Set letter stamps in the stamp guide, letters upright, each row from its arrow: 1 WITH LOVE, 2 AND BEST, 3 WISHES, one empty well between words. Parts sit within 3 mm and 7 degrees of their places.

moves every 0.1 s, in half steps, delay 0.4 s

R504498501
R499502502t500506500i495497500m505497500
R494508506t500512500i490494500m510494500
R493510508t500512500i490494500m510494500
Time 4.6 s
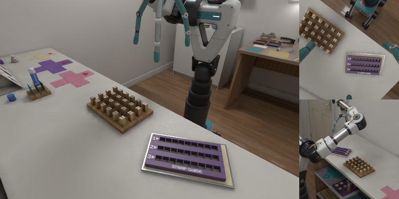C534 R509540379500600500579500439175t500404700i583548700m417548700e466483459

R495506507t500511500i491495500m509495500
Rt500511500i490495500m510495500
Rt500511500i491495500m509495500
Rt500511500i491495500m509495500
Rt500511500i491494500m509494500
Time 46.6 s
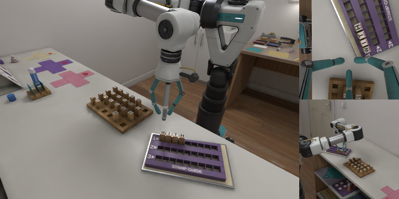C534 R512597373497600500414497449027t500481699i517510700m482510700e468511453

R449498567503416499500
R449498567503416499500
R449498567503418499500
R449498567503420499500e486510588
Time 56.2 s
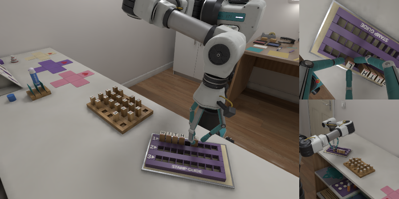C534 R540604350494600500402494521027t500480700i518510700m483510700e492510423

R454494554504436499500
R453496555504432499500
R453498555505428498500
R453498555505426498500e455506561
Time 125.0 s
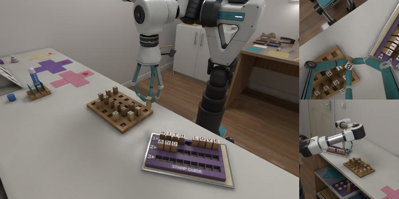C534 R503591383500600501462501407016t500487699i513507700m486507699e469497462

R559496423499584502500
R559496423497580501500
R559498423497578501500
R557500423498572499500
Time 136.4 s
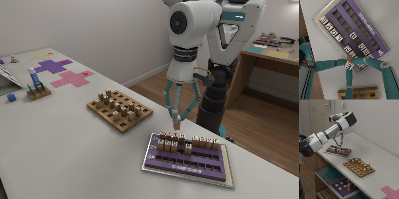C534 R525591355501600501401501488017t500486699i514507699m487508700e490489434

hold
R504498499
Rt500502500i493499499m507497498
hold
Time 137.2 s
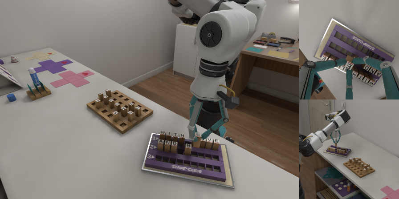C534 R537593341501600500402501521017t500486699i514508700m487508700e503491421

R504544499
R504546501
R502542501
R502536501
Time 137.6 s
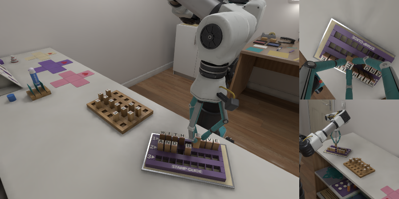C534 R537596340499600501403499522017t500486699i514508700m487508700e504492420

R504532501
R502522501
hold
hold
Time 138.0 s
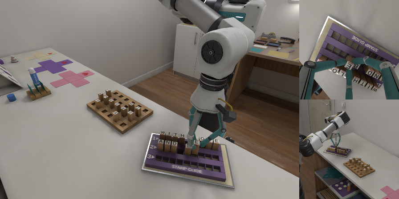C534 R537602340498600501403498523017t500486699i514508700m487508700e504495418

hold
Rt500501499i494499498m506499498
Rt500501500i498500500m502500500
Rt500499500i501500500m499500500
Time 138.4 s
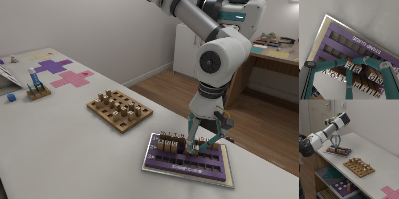C534 R537607340498600501403498523017t500486699i514508700m487508700e504498417

R504498501i501501500m499501500
Rt500498500i502501500m498501500
Rt500497500i502502500m498501500
Rt500496500i503502500m497502500
hold
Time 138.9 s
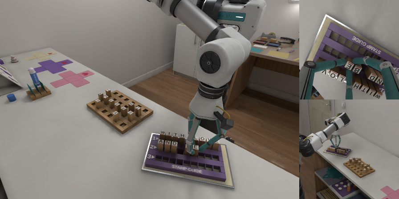C534 R537607340498600501403498523019t500485699i515508700m485508700e504498417

Ri501500499m499500499
Rt500499500
R502494501i499500499
R502474501499498502500
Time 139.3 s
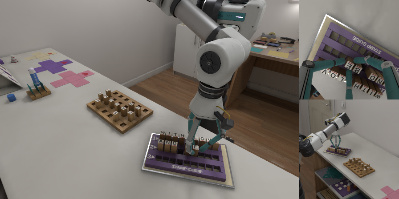C534 R537607340498600501403498523026t500481699i518510700m483510700e504498417

R497452503500494500500e498476512
R483442517500480500500
R465448532500466500500
R450468546502452501500
R440482551502444501500
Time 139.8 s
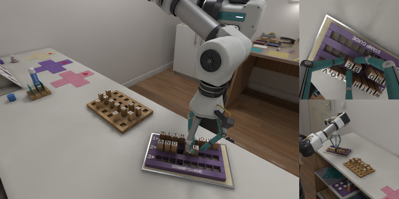C534 R537604340498600501402498522027t500480699i517510699m482510699e504496418

R436492554503438499500
R434496555503434499500e436506560
R433498557501430498500e438508561
R433498557500426500500e443508560
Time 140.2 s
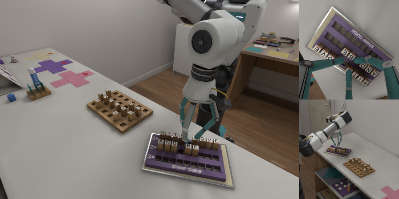C534 R530597347498600500400498498027t500480699i517510699m482510699e496493425

R436498556502424501500
R436498556502422501500
R436500556503420499500
R434500555503418499500e451518567
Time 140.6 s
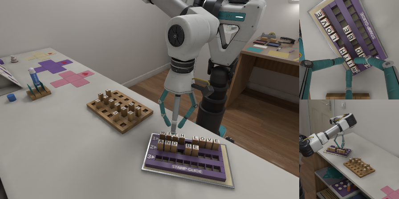C534 R518597356499600500408499460027t500480699i517510699m482510699e485493436

R434498555502416501500
R436496556500416500500
R436498556500416500500
R435498558502416501500e463522570
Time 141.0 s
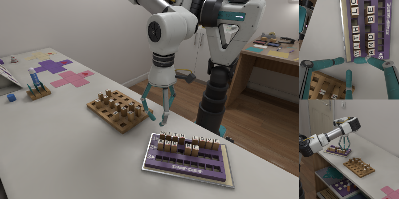C534 R507597365499600500436500423027t500480699i517510699m482510699e476496447

R434498555502418501500e466520571
R436498556502420501500e471516570
R436496556500422500500e474516567
R436498556500424500500
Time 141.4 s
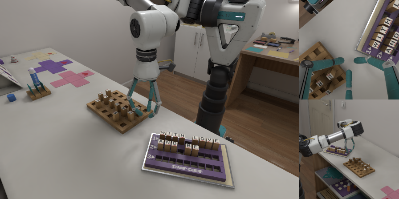C534 R496597374499600500479500402027t500480699i517510699m482510699e469499459

R434498555500428500500
R436500556502432501500
R436500556502436501500
R438504555502440501500e487520561
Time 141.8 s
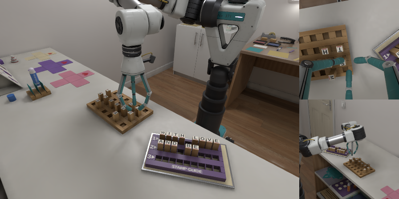C534 R484597384500600499525500403027t500480699i517510699m482510699e465501471

R445516546500448500500e490518554
R457528538500458500500
R475524523500474500500
R490514511
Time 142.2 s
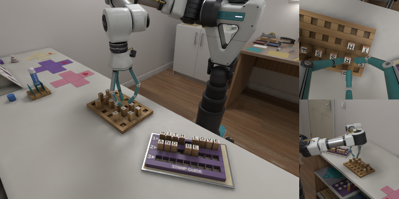C534 R473598393500600500559500419027t500480699i517510699m482510699e462505482

hold
hold
hold
R504508501
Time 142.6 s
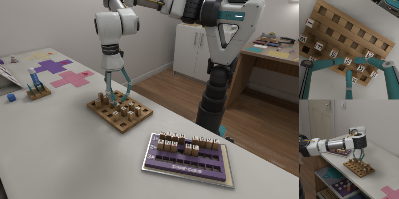C534 R467602398501600500573499431027t500480699i517510699m482510699e461507487

R504518501
R504526501
R504524501
R504516501
R502506501499500502500
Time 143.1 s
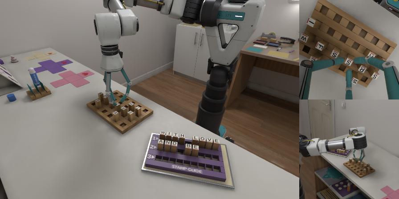C534 R467602398501600500573499432027t500480699i517510699m482510699e461508487

hold
hold
hold
Rt500504500i496498500m504498500
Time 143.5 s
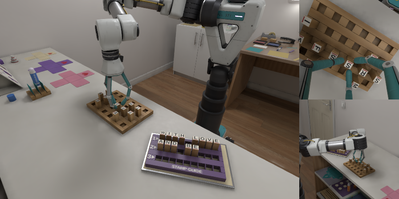C534 R467606398501600500573500432027t500480699i517510699m482510699e460510487

hold
Rt500504500i497498500
Rt500504500i501500500m500501500
Rt500504500
Rt500501500i499499500m501500500
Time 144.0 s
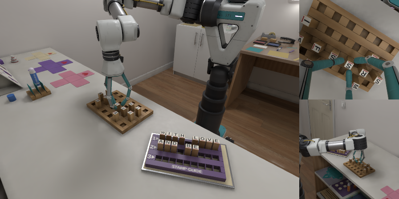C534 R467607398500600500573500432023t500482699i515509699m484509699e460510487

Rt500503498i493496498m506496498
hold
R504484499500502500500t500503499
R504458499500504500500t500502500
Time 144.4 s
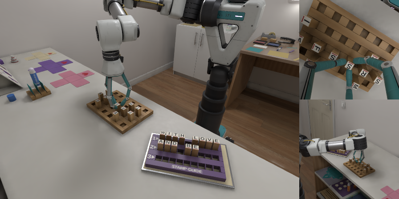C534 R467607398500600500573500432019t500487699i515509699m485509699e460510487

R507432498500512500500
R513416494500526500500m506498499e508466503
R528424482502542501500e510462482
R546442465502552501500e513462464
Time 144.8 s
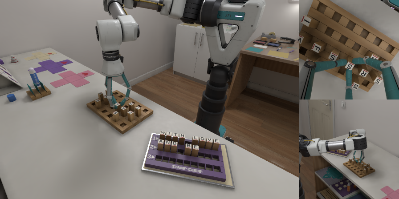C534 R467606398500600500573500431016t500488698i514507699m486507699e460509487

R564464451502558501500e514472443
R575482444500562500500e515478433
R578492443500568500500e518478432
R578496443500570500500
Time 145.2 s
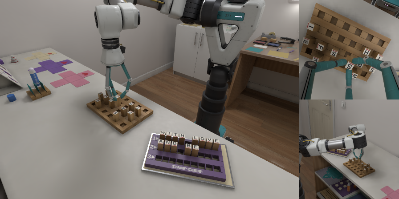C534 R469594396500600500561500421016t500487699i514507699m486507699e462503485

R578498443500574500500
R580498441498576499500
R578498441498580499500e529482430
R578496441498580499500e534478429
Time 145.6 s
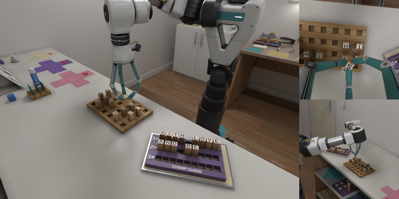C534 R479591388500600500533500406016t500487699i514507699m486507699e464500477

R578496443498582499500
R579498443498582499500
R579498443498584499500
R579498443500582500500e547484427
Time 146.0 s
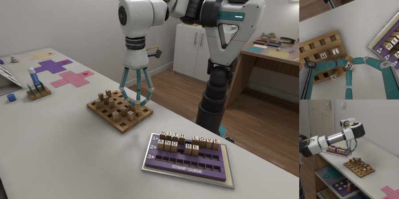C534 R493591377500600500484500401016t500487699i514507699m486507699e470495461

R578498441500582500500e552480429
R578498443500580500500
R578498443498578499500
R578496443498576499500
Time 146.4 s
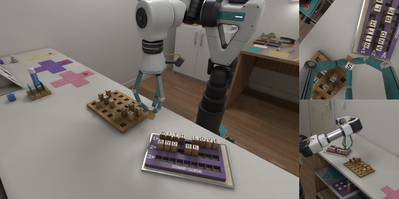C534 R506591367500600500441500420016t500487699i514507699m486507699e477492449

R578496443498572499500e563488435
R578498443498570499500
R579500443498566499500
R578504443500562500500
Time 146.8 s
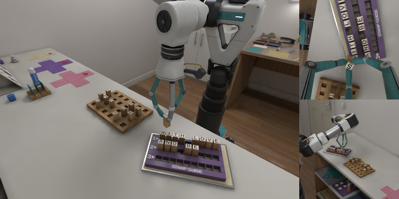C534 R519591358500600500411500454016t500487699i514507699m486507699e487489437

R574508446500556500500
R569512450500548500500
R553510464498536499500
R533506480
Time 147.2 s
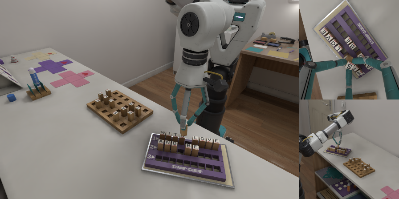C534 R532591348500600500400500493016t500487699i514507699m486507699e498488426

R513502492e515500488
Re508498494
hold
hold
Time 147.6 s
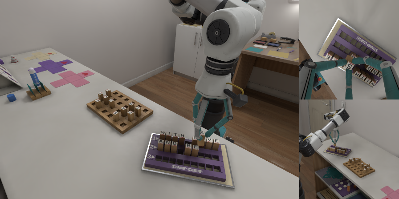C534 R542593340500600500402500519016t500487699i514507699m486507699e507489419

R507510498504502508500
R511522498507502515500
R511538498
R509546499
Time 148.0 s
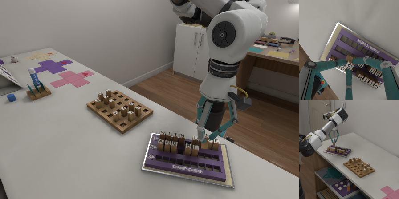C534 R543593339501600500402501521016t500487699i514507699m486507699e508488419

R502546501
R502542501499500502500
R502536501
R504532501
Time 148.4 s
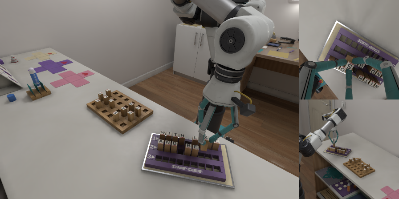C534 R543597339494600503403494522016t500487699i514507699m486507699e513491415

R502522501
hold
hold
hold
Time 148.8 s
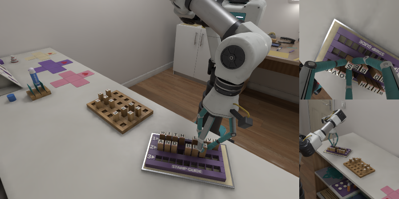C534 R543605339494600503403493522016t500487699i514507699m486507699e513495413

Rt500501499i496499499m505499498
Rt500501500i499500500m502500500
Rt500499500i501500500m499500500
Rt500499500i501501500m499500500
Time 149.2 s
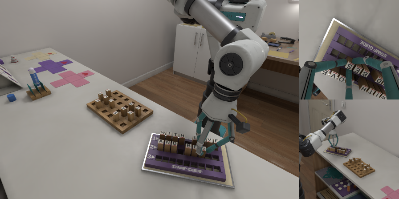C534 R543607339493600503403493522016t500487699i514507699m486507699e513495413

Rt500498500i501501500m498501500
Rt500497500i502501500m498502500
Rt500497500i502501500m497502500
Rt500496500i501501500m499501500
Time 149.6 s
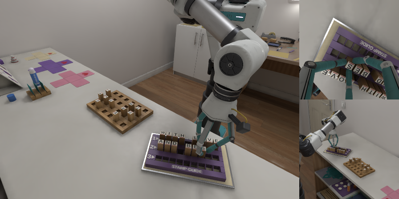C534 R543607339493600503403493522019t500486699i515507699m485508700e513495413

R502494501
R502476501500498500500t500498501i500501500
R501456504500494500500
R488446515503482499500e485476518
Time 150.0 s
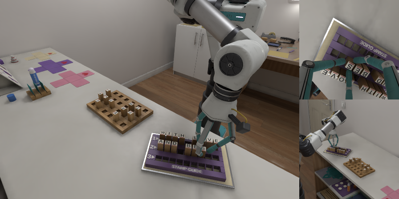C534 R543607339494600503403493522025t500483699i517509699m483510700e513495413

R475450527503468499500
R463464538503454497500
R457478544503444497500
R452490551503438497500
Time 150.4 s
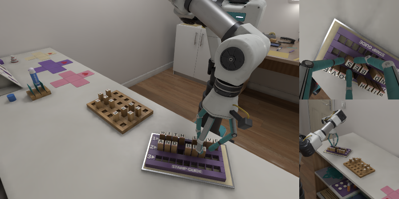C534 R543602340494600503402493518026t500481700i517509699m483510700e511493415

R450496552503434497500e438504544
R450498552503430497500e438504548
R450498550503426497500e444506546
R450498550503424497500
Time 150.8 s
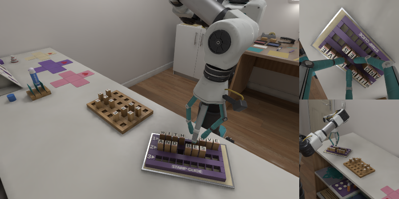C534 R536597346495600502401495489026t500481700i517510699m483510700e502490422

R450498550503422497500
R450498550503420499500
R450498552503418499500
R450498552503416499500e448516558
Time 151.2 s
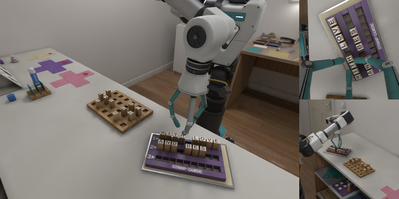C534 R527597355496600502414497449026t500481700i517510699m483510700e492490431

R450498552503416497500e452514559
R452498551503416497500e456512559
R450498550503418497500
R450498550503418499500
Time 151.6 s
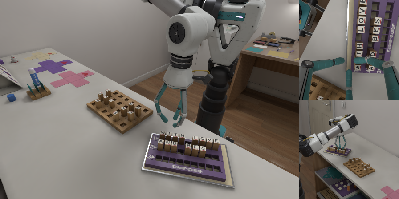C534 R519597362496600501441499419026t500481700i517510699m483510700e485492438

R450500552501420498500
R450498552501422498500
R450498552501424498500e466516566
R452498551501428498500
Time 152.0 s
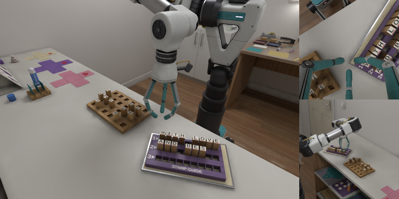C534 R509597372498600501491501400026t500481700i517510699m483510700e475495451

R451498548500432500500
R452502551500436500500
R453508549500442500500
R459518545501450498500
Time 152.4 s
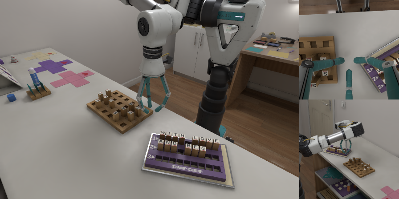C534 R502597380499600500530500405026t500481700i517510699m483510700e470498460

R466526535502460501500
R479522522502474501500
hold
hold
